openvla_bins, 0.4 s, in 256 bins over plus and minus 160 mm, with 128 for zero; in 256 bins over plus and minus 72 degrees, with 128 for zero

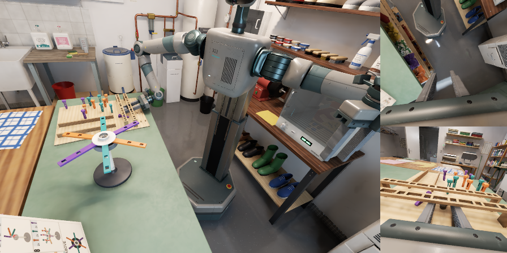R -460 -119 1218, -88 43 -21, -45 -58 68, 46. L 412 83 491, -9 79 61, 99 4 9, 44. Base. Camera 1595, 10 -79 -60

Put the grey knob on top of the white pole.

130 127 129 128 128 128 46 128 128 128 128 128 128 87 128 128 128
